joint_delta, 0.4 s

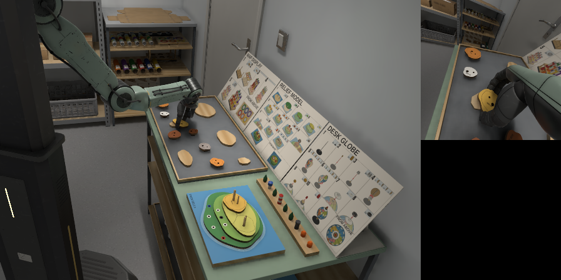R joints 38 28 60 31 -70 -40, 628 -272 34, -8 23 -97, 100 2 -8, 60, tips 20 16 149, 31 95 150, 8 95 149, -13 49 76. Torso joints 740. Base. Camera -837 -657 904, 83 13 -54, 21 -97 8

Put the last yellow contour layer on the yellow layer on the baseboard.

R507481583487450534485t501517498i499489499m500490498r500501495 B500500500
